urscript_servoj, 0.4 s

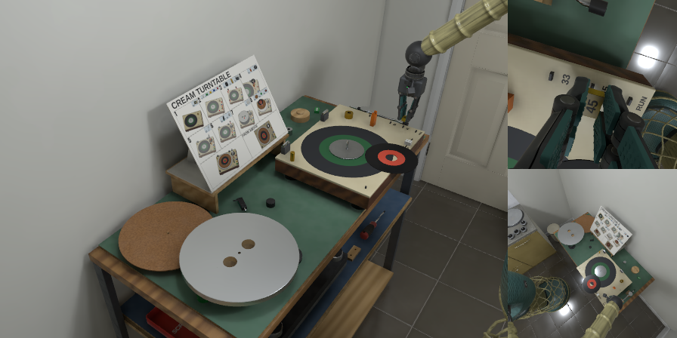R joints 136 29 7 97 -37 -44 91, 761 -409 154, 0 1 -100, -98 -21 0, 17. Torso joints 718. Base. Camera -3 988 1042, 60 -52 -60, -66 -75 -1
servoj([2.3791, 0.5081, 0.1176, 1.6955, -0.6509, -0.7700, 1.5834])
rq_move(216)
set_torso([0.718])
set_base([0.000, 0.000, 0.0000])

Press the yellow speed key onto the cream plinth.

servoj([2.3564, 0.5024, 0.1081, 1.6936, -0.6503, -0.7473, 1.5870])
rq_move(255)
set_base([0.000, 0.000, 0.0004])
